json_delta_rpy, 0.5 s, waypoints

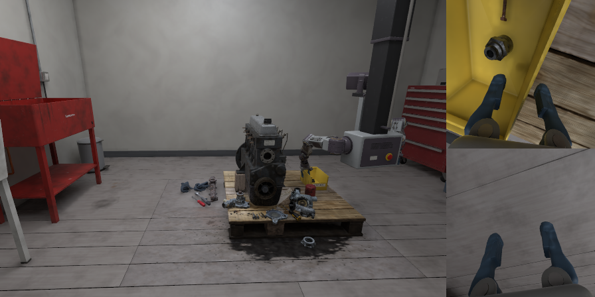R 316 -582 211, 3 -1 -100, 20 98 0, 52. L 497 117 91, 8 -24 -97, 18 96 -22, 40. Base. Camera -1213 1227 854, 94 -21 -27, -22 -98 0

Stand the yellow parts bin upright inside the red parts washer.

{"right": {"position": {"x": 0.6, "y": 0.5, "z": -0.2}}, "left": {"position": {"x": 0.1, "y": -0.1, "z": -2.1}, "rotation": {"roll": 0.0, "pitch": 0.4, "yaw": 0.2}, "grip": 0.00}, "base": {"forward": -0.1, "left": 0.2, "turn_left": 0.0}}
